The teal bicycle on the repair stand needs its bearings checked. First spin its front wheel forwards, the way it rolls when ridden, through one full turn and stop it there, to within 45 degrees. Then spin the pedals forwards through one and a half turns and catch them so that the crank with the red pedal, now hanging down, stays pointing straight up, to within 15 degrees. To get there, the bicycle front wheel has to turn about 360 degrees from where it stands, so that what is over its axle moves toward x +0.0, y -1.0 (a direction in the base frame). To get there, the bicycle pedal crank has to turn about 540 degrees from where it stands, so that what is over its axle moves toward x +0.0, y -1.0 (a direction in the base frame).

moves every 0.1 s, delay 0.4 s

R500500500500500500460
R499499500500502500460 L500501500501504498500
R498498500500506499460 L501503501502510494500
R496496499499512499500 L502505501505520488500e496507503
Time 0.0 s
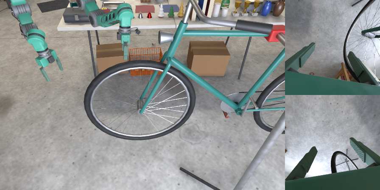C544 R371715515514599498548495588104e316683593 L478691534494599492515493401104e429667608

R493494499499517498460 L503507502507529482500
R491492499499522497460 L503508501510538477500
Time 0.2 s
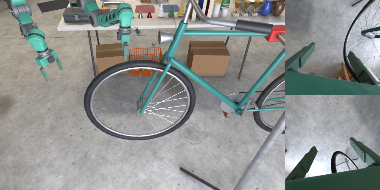C544 R371715515514599498548495588104e316683593 L478691534494599492515493401104e429667608

R490489499498526496460 L504509501514544474500
R489490499498528496460 L504509500518548473500
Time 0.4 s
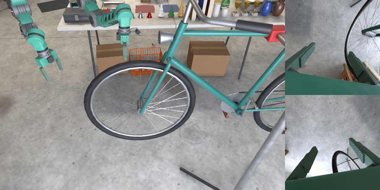C544 R371714515514599497552495585096e316683593 L478692535498600494506494400104e429667609

R489489499499529496460 L505508500520549472500
R489490499499528495460 L504507499522548473500
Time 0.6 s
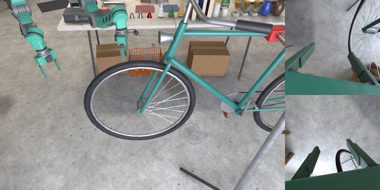C544 R369712514515599494565495576074e315684595 L479693535514599499478502402104e427670610

R489489499499528495460 L504507497524547473500
R489489499499528494462 L503507496527546473500
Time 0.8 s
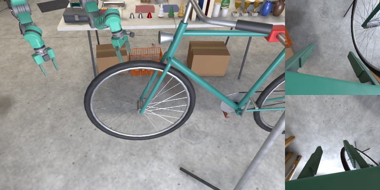C544 R367711514516598490575494566060e314684596 L479695535528596502457514411104e425671612

R489489498500528494500 L502506496528544473500
R489490498500529493500 L501505495530543472500
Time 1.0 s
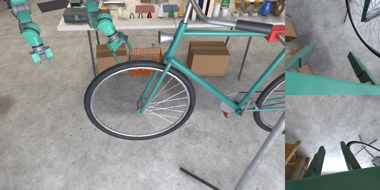C544 R365709514517598487586492551042e312684598 L480696535545589503436535432104e423673616

R488489499499529493500 L500505495532542471500
R488489500499528493500 L499505494533540471500
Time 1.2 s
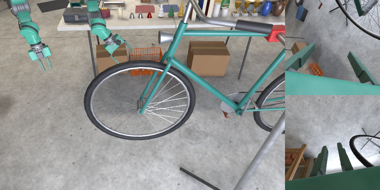C544 R363707514517597483593489534024e311684601 L481698534561579500427556461104e422674621

R488489499500528492500 L498506494534538470500
R489489498500528492500 L498505493534536470500
